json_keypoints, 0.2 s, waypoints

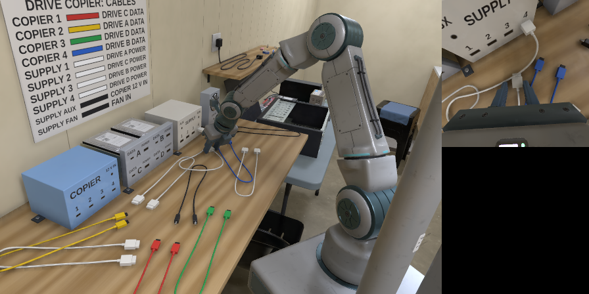R 625 89 15, 46 6 -88, 14 -99 0, 33. Base. Camera -248 565 548, 76 -45 -47, -48 -88 6
{"arm": {"points": [569.0, 81.4, 121.4, 621.0, 115.1, 15.3, 628.4, 62.8, 15.5]}, "base": [0.0, 0.0, 0.000]}

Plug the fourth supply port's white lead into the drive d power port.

{"arm": {"points": [572.3, 82.1, 120.4, 624.1, 115.5, 14.1, 631.4, 63.2, 14.4]}}
